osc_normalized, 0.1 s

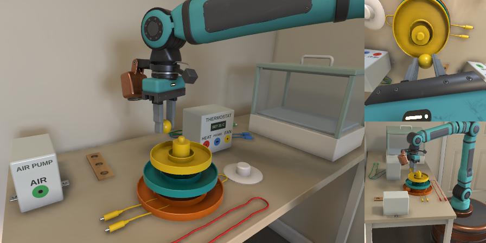R 570 259 167, 0 0 -100, -38 92 0, 34. Camera 107 513 349, 79 -53 -31, -55 -84 3

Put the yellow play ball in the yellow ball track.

[-0.002, 0.003, -0.048, 0.000, 0.000, 0.000, 0.47]
